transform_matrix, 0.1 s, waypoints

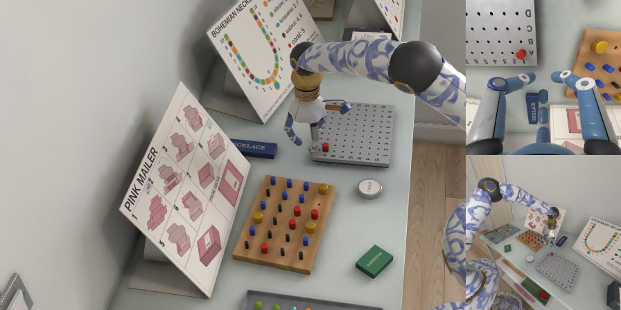R 471 -317 904, 0 -1 -100, 74 67 -1, 30, tips 0 -23 146, 20 12 147, -20 11 147. Camera 641 924 2017, 1 -74 -67, -99 7 -10
matrix: -0.670 0.742 0.001 0.471 0.742 0.670 -0.014 -0.317 -0.011 -0.009 -1.000 0.904; gripper: 0.030; thumb: 0.000 -0.023 0.146; index: 0.020 0.012 0.147; middle: -0.020 0.011 0.147

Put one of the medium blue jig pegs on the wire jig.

matrix: -0.671 0.742 0.002 0.512 0.742 0.670 -0.012 -0.290 -0.010 -0.007 -1.000 0.904
